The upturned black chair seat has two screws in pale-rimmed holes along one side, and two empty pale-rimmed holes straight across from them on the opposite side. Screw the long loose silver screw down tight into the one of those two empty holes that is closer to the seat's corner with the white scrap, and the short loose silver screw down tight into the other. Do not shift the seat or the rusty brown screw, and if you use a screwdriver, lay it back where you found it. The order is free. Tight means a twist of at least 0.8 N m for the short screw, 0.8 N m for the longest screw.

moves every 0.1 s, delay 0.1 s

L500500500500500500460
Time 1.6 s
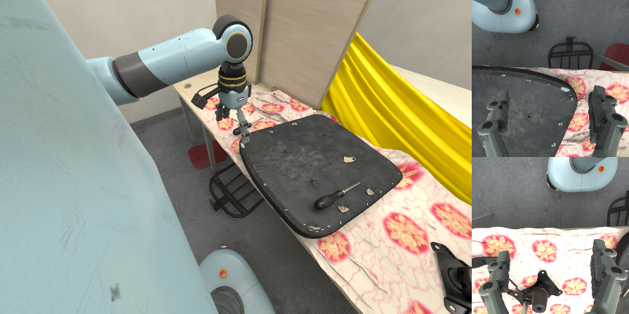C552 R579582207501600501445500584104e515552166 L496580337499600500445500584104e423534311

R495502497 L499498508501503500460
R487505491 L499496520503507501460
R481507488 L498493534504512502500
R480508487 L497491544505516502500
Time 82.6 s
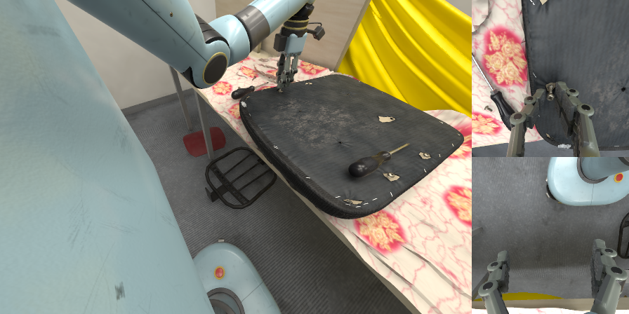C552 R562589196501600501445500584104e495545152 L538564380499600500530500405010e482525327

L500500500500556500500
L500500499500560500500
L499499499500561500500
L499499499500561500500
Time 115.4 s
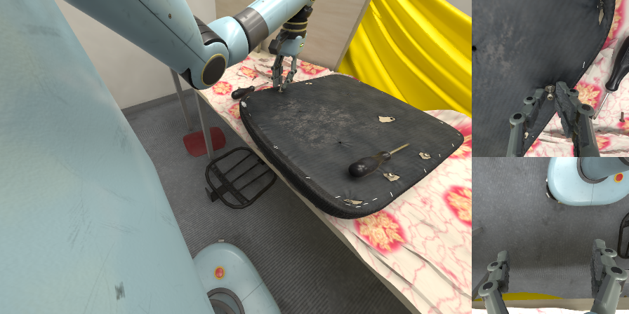C552 R562589196501600501445500584104e495545152 L538566380500600500413500549017e481526327

L500499500500439500500
L499500500500440500500
L500499500500440499500
L500500500500439499500
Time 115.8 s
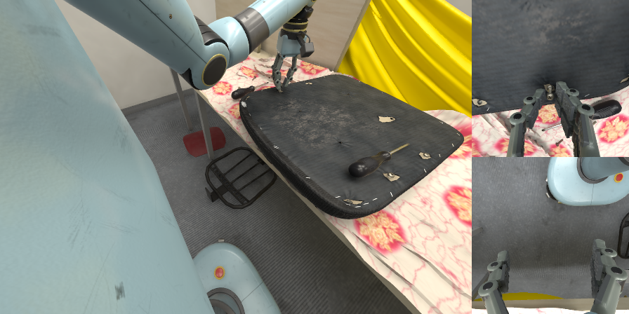C552 R562589196501600501445500584104e495545152 L538565380500600501407500463017e481526327

L500499500499439500500
L500499499499440500500
L500499500500440500500
L499500500500439500500
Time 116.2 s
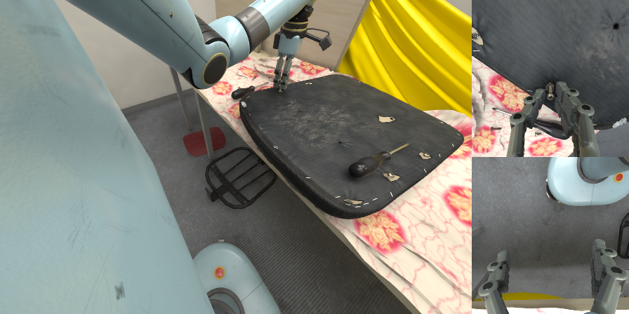C552 R562589196501600501445500584104e495545152 L538565380499600500470500405017e482525327

L500500500500439499500
L500500500500448500492
L500500500500489500500
L500499499500534500500
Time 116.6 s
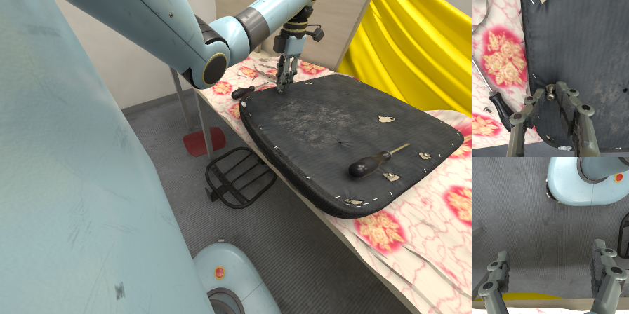C552 R562589196501600501445500584104e495545152 L538565380499600500535500406013e481525327

L500500499500556500500
L500499499500560500500
L500499499500561500500
L499499499501561500500
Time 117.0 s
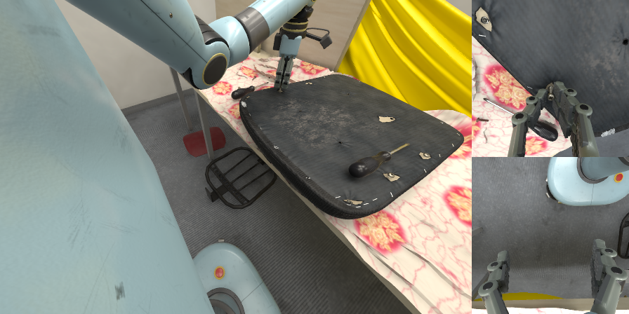C552 R562589196501600501445500584104e495545152 L538566380500600500448500415009e481526327

L499499499501561500500
L499499500500561500500
L499499500500560501500
L499499500500560501500
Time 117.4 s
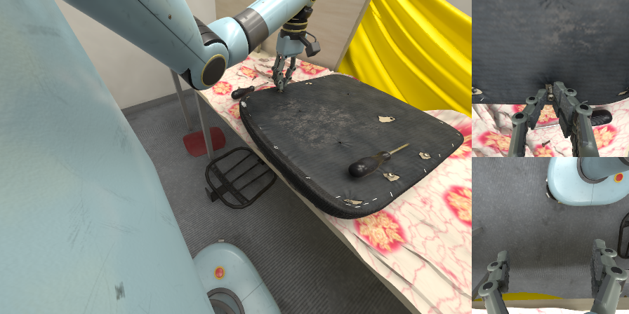C552 R562589196501600501445500584104e495545152 L538566380500600500403500476009e481526327

L499499500501561500500
L499499500501561500500
L499499500501560500500
L499499500500560501500
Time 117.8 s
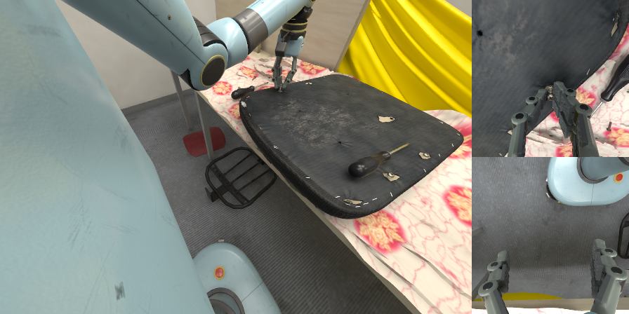C552 R562589196501600501445500584104e495545152 L538566380501600500428500569009e480526327

L499499500500561501500
L500499500501561500500
L500499500501561500500
L500499500501560500500
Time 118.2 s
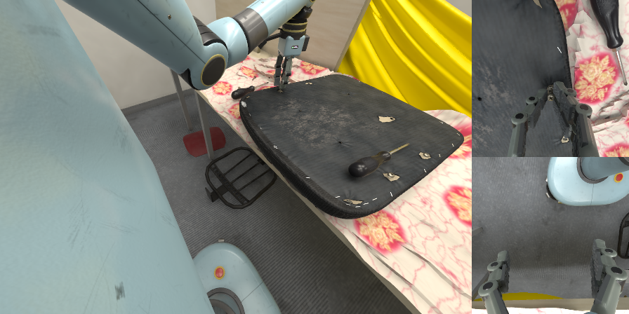C552 R562589196501600501445500584104e495545152 L538566380501600500497500600009e481526327

L500499500500560500500
L500499500500561500500
L500499500501561500500
L500499500501561500500
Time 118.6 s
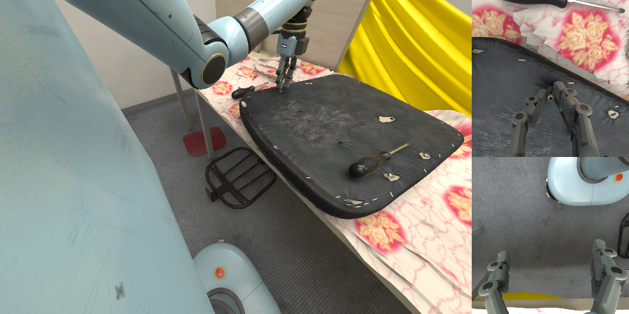C552 R562589196501600501446500584104e495545152 L538566380500600499583500556009e481526327

L500499500501560500500
L500499500500560500500
L500499500500561500500
L500499500501557500500
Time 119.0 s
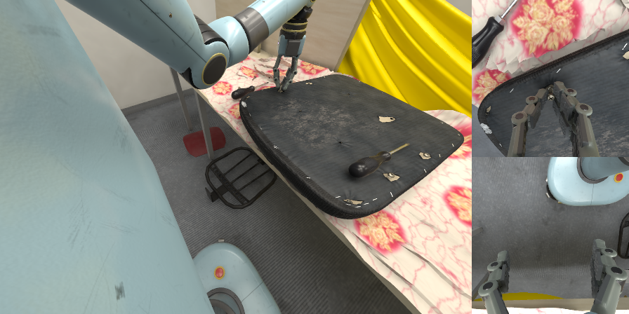C552 R562589196501600501445500584104e495545152 L538566380500600499596500471009e481525327

L500499499501536500500
L500499499500513500500
hold
hold
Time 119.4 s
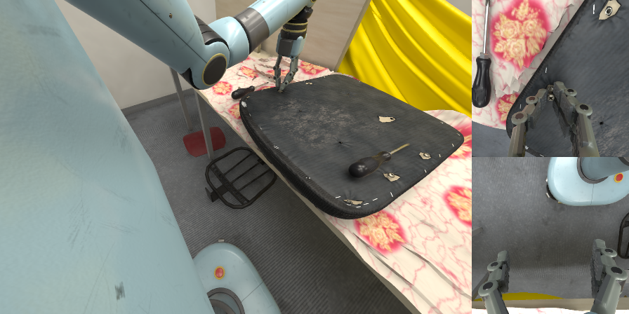C552 R562589196501600501445500584104e495545152 L538566380500600500582500442009e481526327

L500499499500475500508
L500499500500451500500
L500499500500441499500
L500499500500440499500
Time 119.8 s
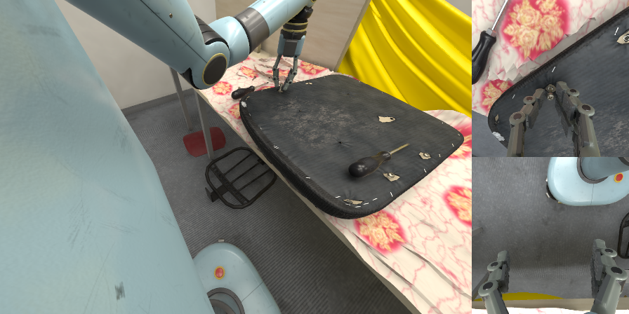C552 R562589196501600501445500584104e495545152 L538566380500600500600500495017e481526327

L499500500499439500500
L500500500499439500500
L500500500499439500500
L500499499500439500500
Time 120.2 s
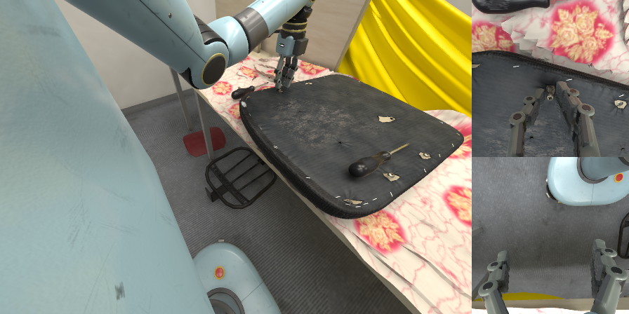C552 R562589196501600501445500584104e495545152 L538566380500600500574500567017e481526327

L499499499500440500500
L500500499500440500500
L500500500499439500500
L500500500499439499500
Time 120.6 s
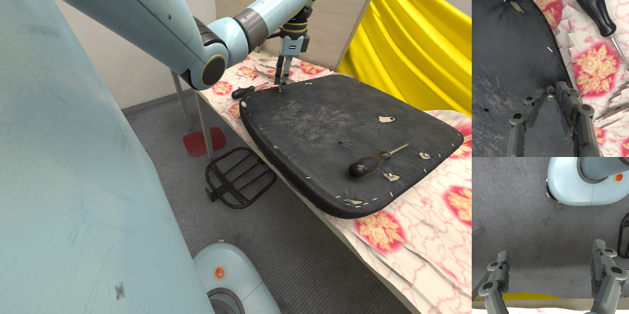C552 R562589196501600501445500584104e495545152 L538566380500600500494500600017e481526327

L500499500500440500500
L500499500500440500500
L500499500500439500500
L499500500500439500500
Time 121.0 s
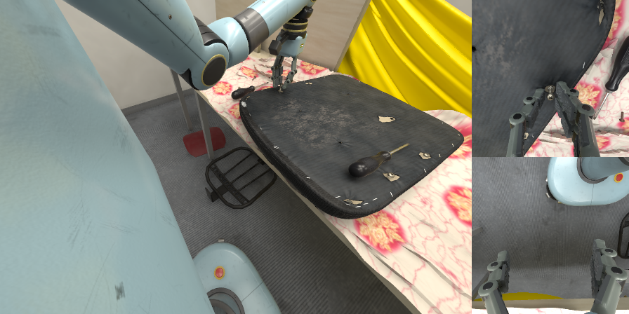C552 R562589196501600501445500584104e495545152 L538566380500600501413500549017e481526327

L500500500499440499500
L500500500499440499500
L500499500500439500500
L500499500500439500500
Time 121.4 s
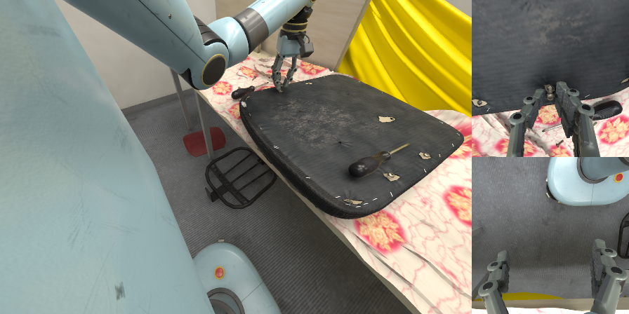C552 R562589196501600501445500584104e495545152 L538566380500600500407500463017e481526327

L500499500500440500500
L499500500500440500500
L500500500500439500500
L500500500500439499500
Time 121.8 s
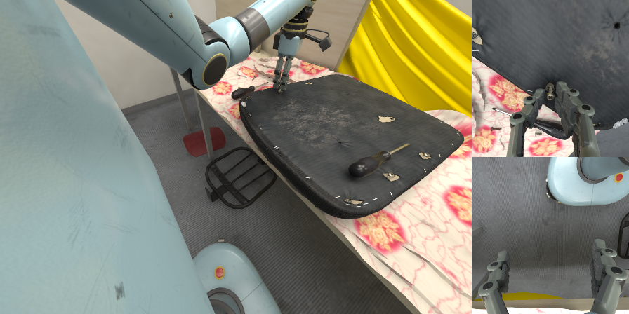C552 R562589196501600501445500584104e495545152 L538566380499600500471500404017e482526327

L500499500500440499500
L499500499499448500491
L500500499500489500500
L500500500500533500500
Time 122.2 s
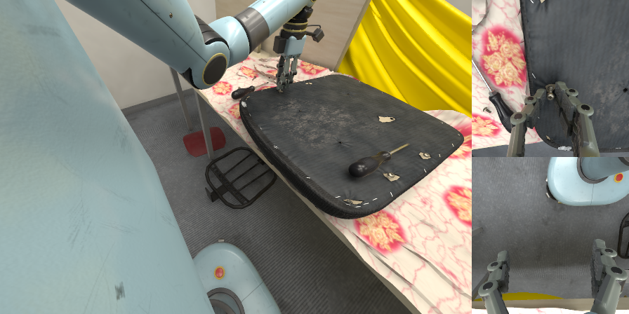C552 R562589196501600501445500584104e495545152 L538566380499600500530500405010e481526327

L500499499500556500500
L500499499500561500500
L500499499501561500500
L499499499501561500500
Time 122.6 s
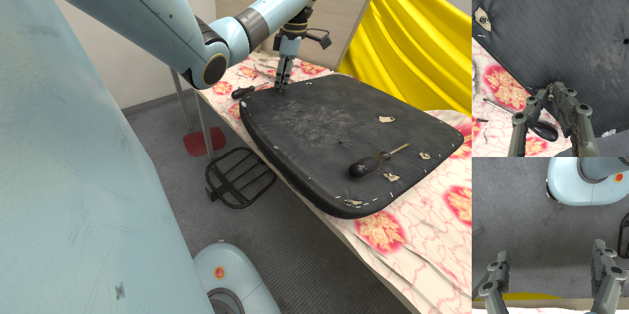C552 R562589196501600501445500584104e495545152 L538566380500600500448500415009e481526327

L499499499500561500500
L499499500500560501500
L499499500500560501500
L499498500500561500500
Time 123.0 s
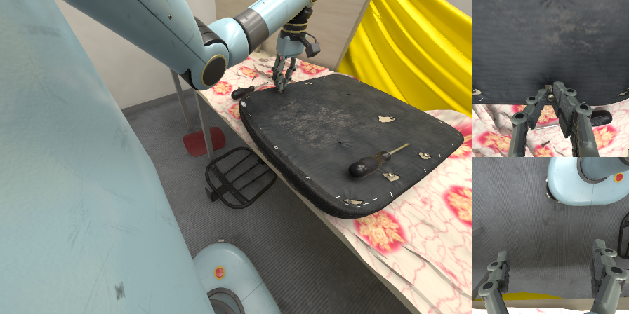C552 R562589196501600501445500584104e495545152 L538566380500600500401500487009e481526327

L499498500500561500500
L499499500501560500500
L499499500501560500500
L499498500501561500500
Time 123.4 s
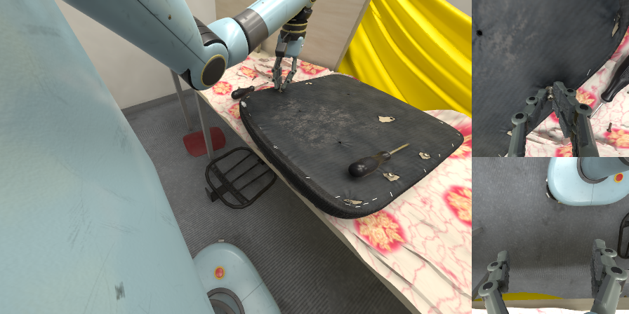C552 R562589196501600501445500584104e495545152 L538566380501600500427500569009e481526327

L499498500501561501500
L499499500501561501500
L500499501500560500500
L500498501500560500500
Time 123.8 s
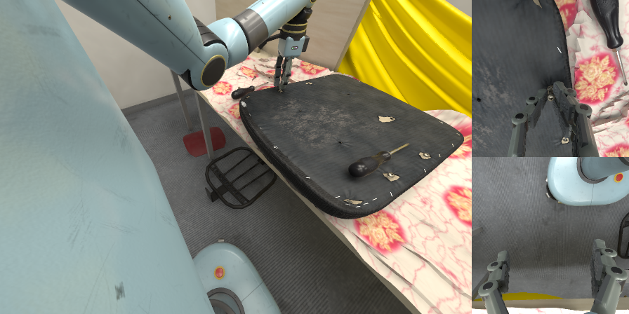C552 R562589196501600501445500584104e495545152 L538566380500600500497500600009e481526327

L500498500501561500500
L500498500501561500500
L500499500501561500500
L500499500501560500500
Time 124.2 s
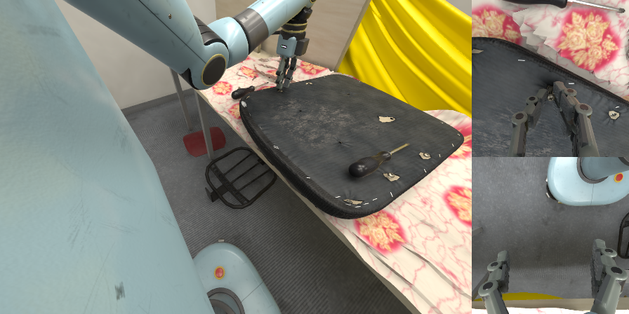C552 R562589196501600501445500584104e495545152 L538566380500600500583500556008e481526327

L500498500500560500500
L500498500500561500500
L500499500500561500500
L500499500501557500500
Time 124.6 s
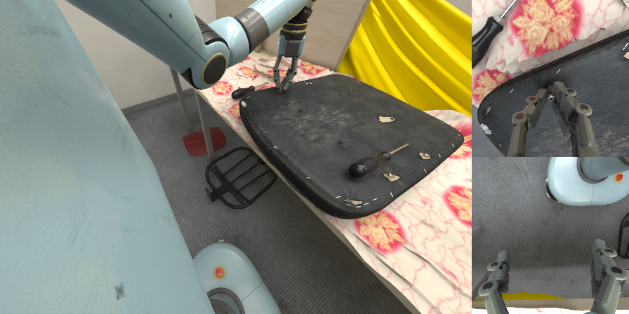C552 R562589196501600501446500584104e495545152 L538566380500600499598500482008e481526327

L500498500501536500500
L500498499500513500500
hold
hold
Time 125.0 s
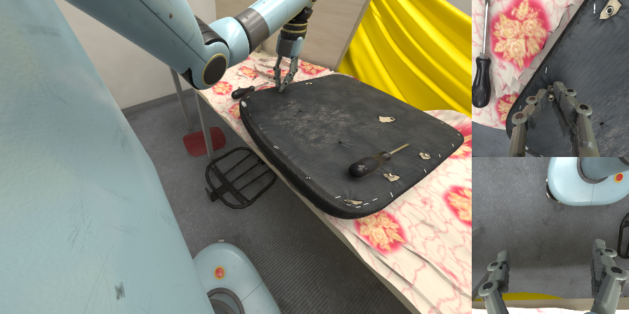C552 R562589196501600501445500584104e495545152 L538566380499600500582500442008e481526327

L500499500500475499508
L500499500500451499500
L500498499500440500500
L500499499499440500500
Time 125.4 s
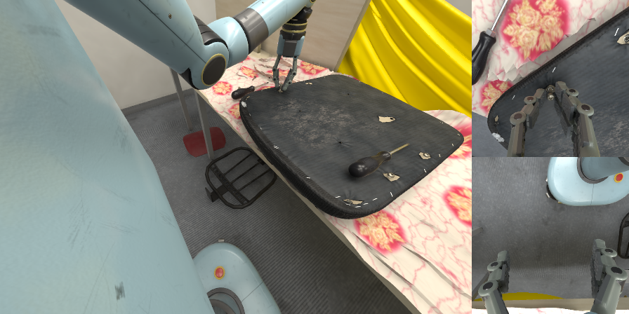C552 R562589196501600501445500584104e495545152 L538566380500600500600500496017e481526327

L500500500499440500500
L499500500499439500500
L500500500500439500500
L500500500500439500500
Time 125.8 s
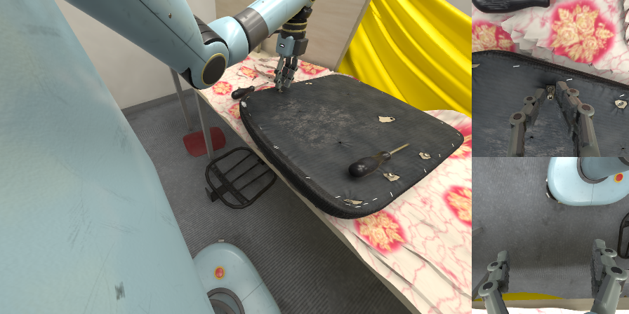C552 R562589196501600501445500584104e495545152 L538566380500600500566500575017e481526327

L500500499500440500500
L499500500499440500500
L500500500499439500500
L500499500500439500500
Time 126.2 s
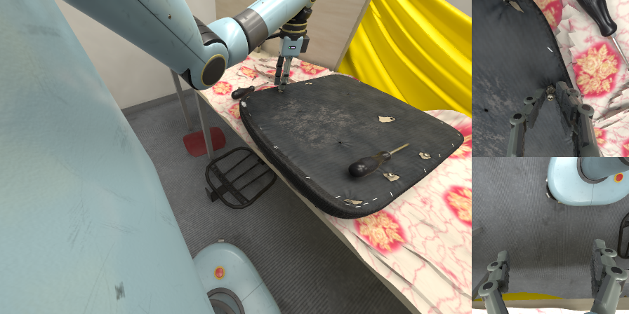C552 R562589196501600501445500584104e495545152 L538566380500600500483500599017e481526327

L500499499500440500500
L500499500500440499500
L500500500500439499500
L499500500499439500500
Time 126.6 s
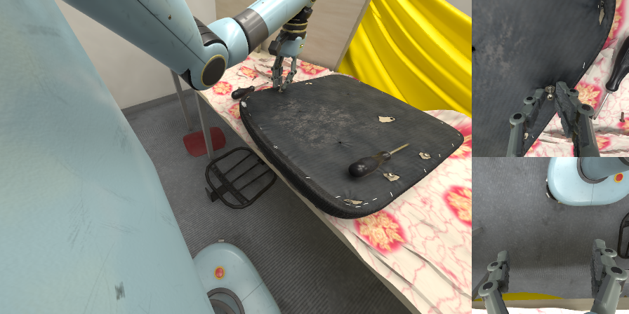C552 R562589196501600501445500584104e495545152 L538566380500600501413500549017e481526327

L500500500499440500500
L500499500500440500500
L500499500500439500500
L500499500500439500500
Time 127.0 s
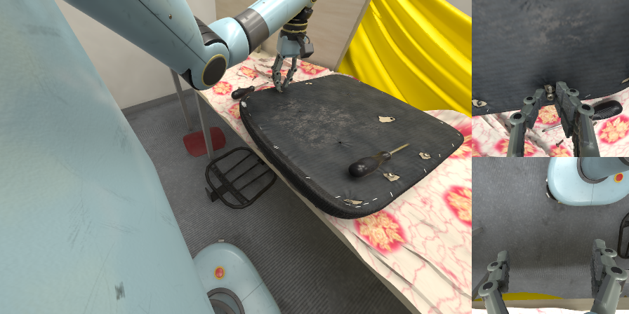C552 R562589196501600501445500584104e495545152 L538566380500600501404500474017e481526327

L500500500500440499500
L500500499500440499500
L499500500499439500500
L499499500499439500500
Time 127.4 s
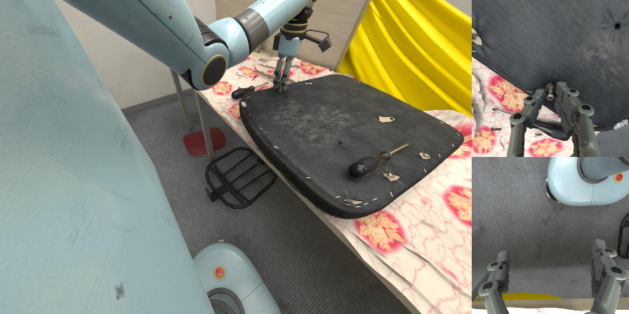C552 R562589196501600501445500584104e495545152 L538566380499600500471500404017e481526327

L500499500500439500500
L500499500500448500492
L500500500500489500500
L500500500500534500500
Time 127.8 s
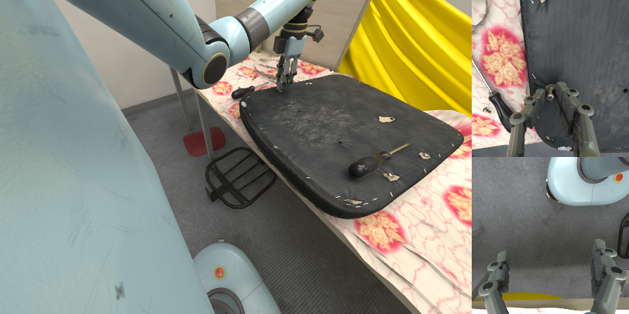C552 R562589196501600501445500584104e495545152 L538566380499600500530500405010e482525327

L500500499501556500500
L500500499501560500500
L499500499500561500497
L499500499500561500500
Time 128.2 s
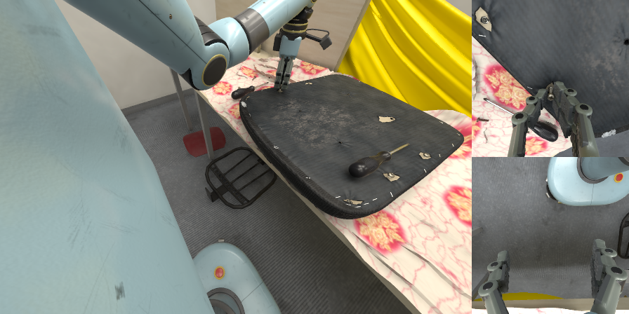C552 R562589196501600501445500584104e495545152 L538566380500600501448500415009e481526327

L499500500500561500500
L499500500500561501500
L499499500500560501500
L499499500501560500500
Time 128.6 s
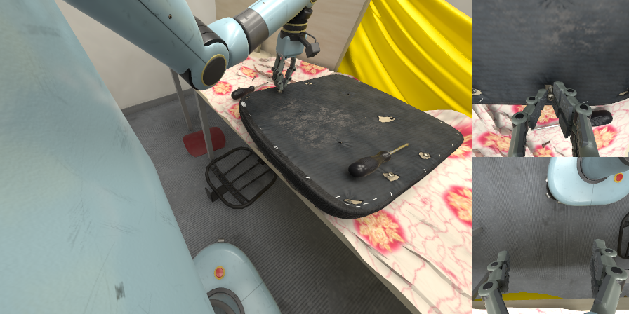C552 R562589196501600501445500584104e495545152 L538566380500600500401500487009e481526327

L499499500501561500500
L499500500501561501500
L499500500500560501500
L499499500500560500500
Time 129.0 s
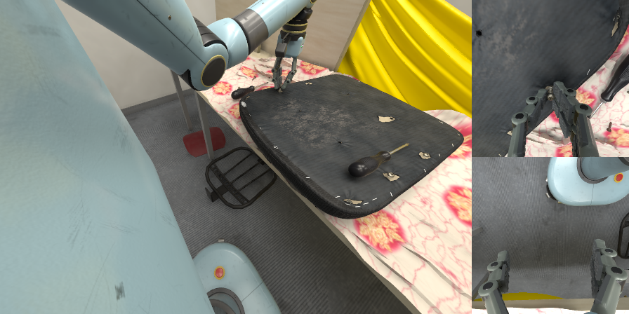C552 R562589196501600501445500584104e495545152 L538566380500600500428500569009e481526327

L499499500500561500500
L499499500501561500500
L500499501501560500500
L500499501501560500500
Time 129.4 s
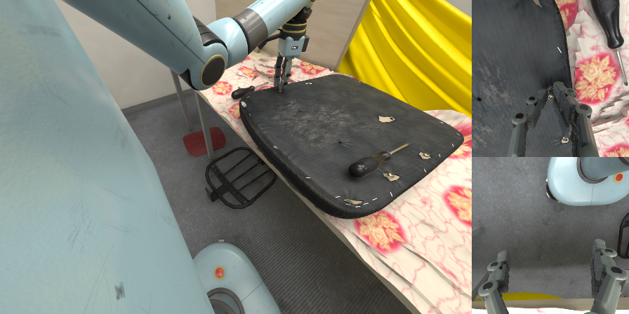C552 R562589196501600501445500584104e495545152 L538566380501600500497500600009e481526327

L500499500501561500500
L500499500501561500500
L500499500501561500500
L500499500501561500500
